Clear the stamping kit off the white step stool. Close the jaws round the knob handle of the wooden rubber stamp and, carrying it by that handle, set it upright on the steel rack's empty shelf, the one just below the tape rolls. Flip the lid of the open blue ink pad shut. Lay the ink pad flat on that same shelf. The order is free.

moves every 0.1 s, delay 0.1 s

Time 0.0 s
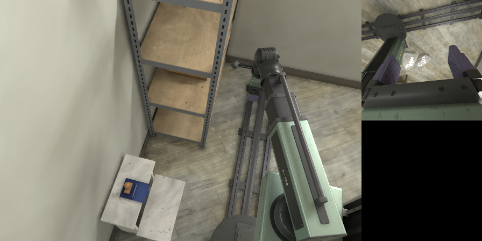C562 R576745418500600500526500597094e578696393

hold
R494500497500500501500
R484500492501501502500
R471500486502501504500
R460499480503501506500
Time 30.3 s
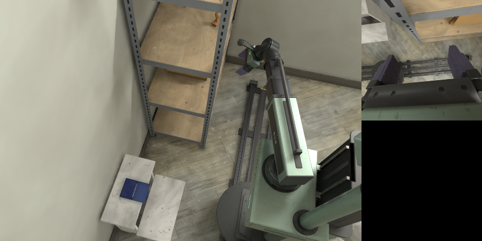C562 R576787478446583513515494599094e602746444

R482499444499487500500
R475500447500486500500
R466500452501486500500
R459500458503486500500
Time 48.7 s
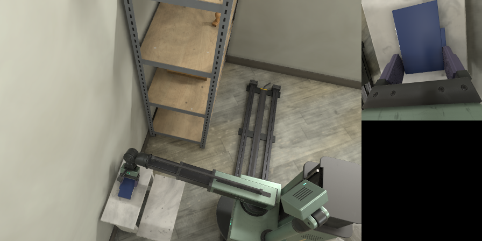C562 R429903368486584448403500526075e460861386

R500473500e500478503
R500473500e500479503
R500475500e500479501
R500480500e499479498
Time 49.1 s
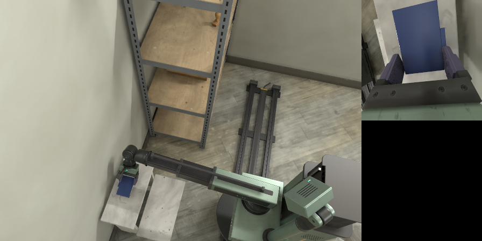C562 R429893368486584447403500526075e460851387

R500489500e499488498
hold
hold
hold
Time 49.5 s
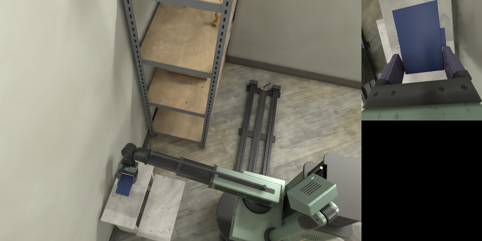C562 R429889368486584448403500526075e460848386

hold
hold
R500497500
R500494500e500494501
R500491500e500491501
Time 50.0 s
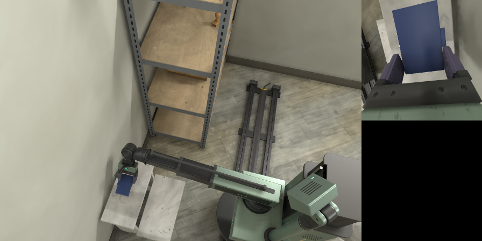C562 R429887368486584448403500526075e460846386

R500488500e500488501
R500484500e500484500
R500481500e500481500
R500478500e500480501
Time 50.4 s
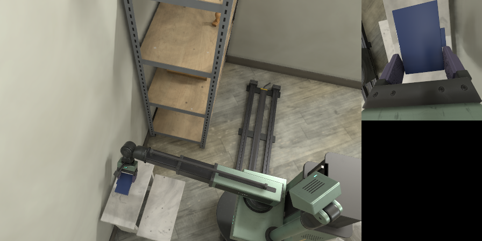C562 R429881368486584448403500526075e460840386

R500476500e500479502
R500473500e500479503
R500473500e500479503
R500472500e500479502
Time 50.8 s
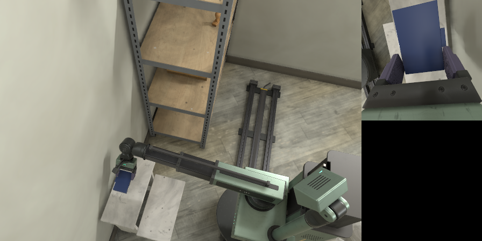C562 R429870368486584447403500526075e460830387

R500474500e500479501
R500474500e500479501
R500474500e500479500
R500475500e500479500
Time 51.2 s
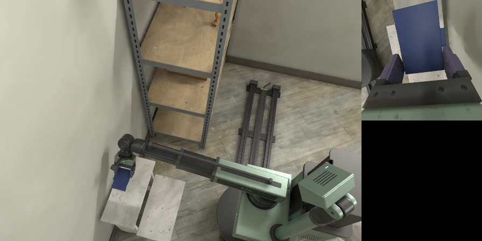C562 R429860368486583447403500526075e460820387

R500473500e500479501
R500473500e500479501
R500473500e500479501
R500475500e500479500
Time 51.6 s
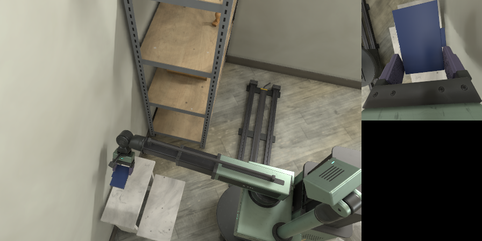C562 R429850368486583447403500526075e460810387

R500474500e500479500
R500474500e500479501
R500473500e500479501
R500473500e500479501
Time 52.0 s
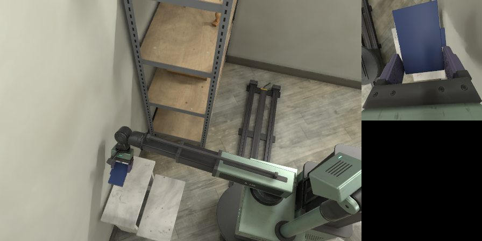C562 R429842368486583447403500526075e460802387

R500475500e500479500
R500474500e500479500
R500474500e500479501
R501474500e500479501
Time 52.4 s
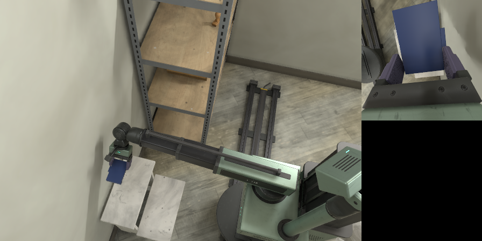C562 R429830369486583447403500526075e460790387

R500474500e500479501
R500474500e499479501
R500473500e500479501
R500474500e500479501
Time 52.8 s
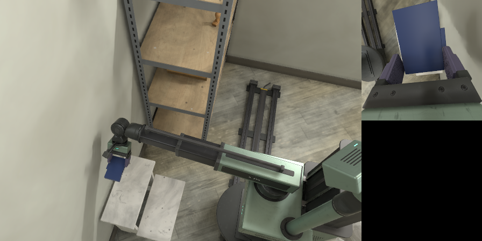C562 R429820368486583447403500526075e460780387

R500473500e499479501
R500475500e499479500
R500474500e500479501
R500474500e499479501
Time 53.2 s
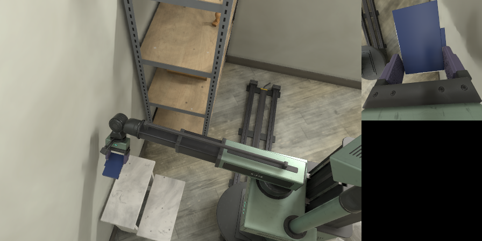C562 R429810369486583447403500526075e460770387

R500474500e500479501
R500474500e500479501
R500474500e499479500
R500475500e499479500
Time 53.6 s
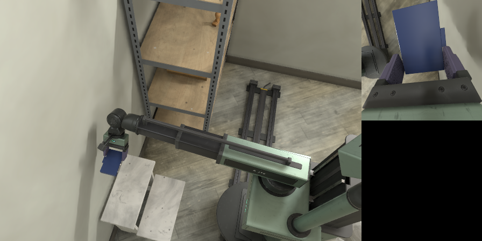C562 R429800369486583447403500526075e460760387

R500477500e499479499
R500480500e499479498
R500484500e499483499
R500489500e499489500
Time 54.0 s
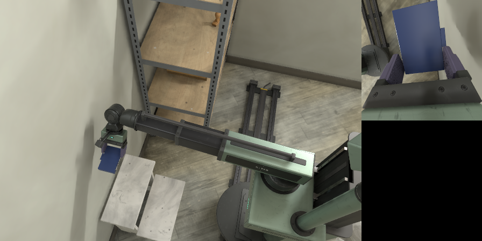C562 R429792369486584448403500526075e460751386

R500494500e500494500
R500497500e500497500
hold
hold
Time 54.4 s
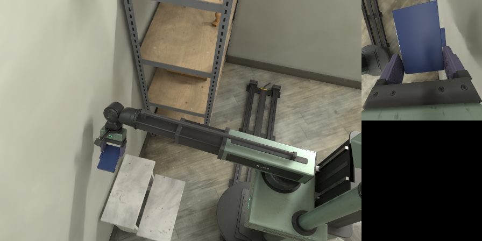C562 R429790369486584448403500526075e460749386

R511500506500501500500
R522499512500503500500
R534499519500505500500
R543500524500506500500
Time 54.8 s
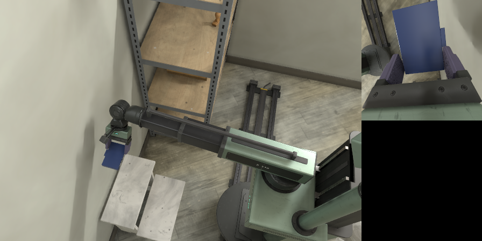C562 R438790374484585449405500530075e470749390

R547500527500506500500
R548500527500506499500
R547501527500506499500
R547501527500506500500
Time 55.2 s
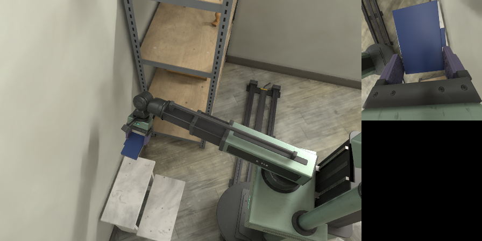C562 R457790384480584450408500538075e487749396

R547501527500506500500
R547500527500506499500
R548500527500507499500
R548500527500507500500
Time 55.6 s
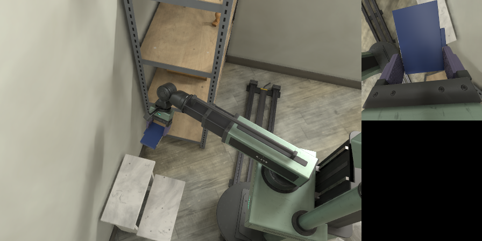C562 R481790398474584453413500548075e514749406

R548501526500506500500
R547501526500506499500
R548500526501506499500
R548500526501506499500
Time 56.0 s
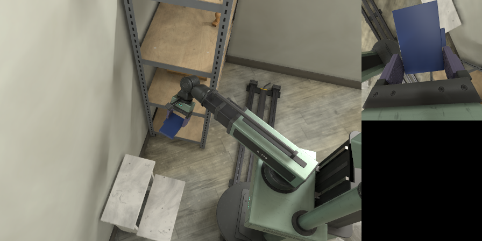C562 R503790409469584456418500557075e535749412

R548501526500506499500
R548501526500507500500
R548501526500507500500
R549500525500506499500
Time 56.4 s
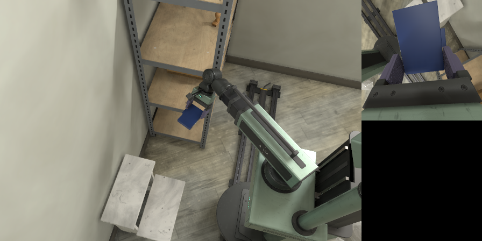C562 R522790419465584459423500564075e550749417

R548501526500506499500
R548501527501506499500
R547501528501506499500
R547500529500507499500
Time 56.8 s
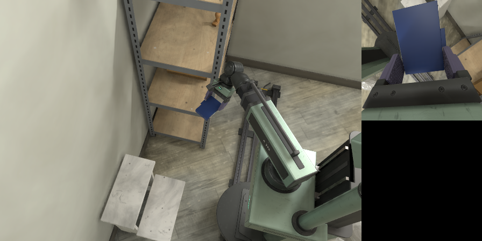C562 R546790432461584463431500572075e573749426

R545500531500508499500
R544500533500508499500
R543500535500508499500
R542501537501508499500
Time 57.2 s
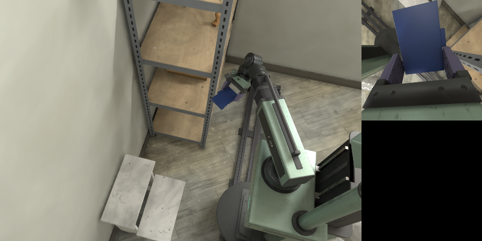C562 R566790446456584468441500580075e590749437

R540501539501508499500
R539500540500509499500
R536500542500509500500
R534500545500510500500
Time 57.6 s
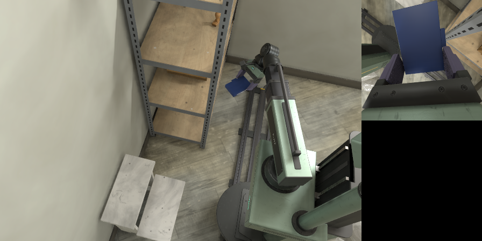C562 R583790463453584474452500588075e605749451

R528500549500511499500
R521501552500512499500
R509501555501514500500
R498500556501515500500
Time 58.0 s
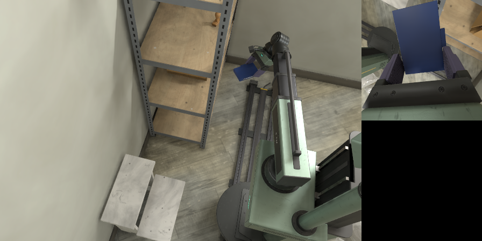C562 R592790483450584482467500594075e614749464

R484500554500515500500
R472500550501515500500
R464500545501515500500
R459499540501514500500
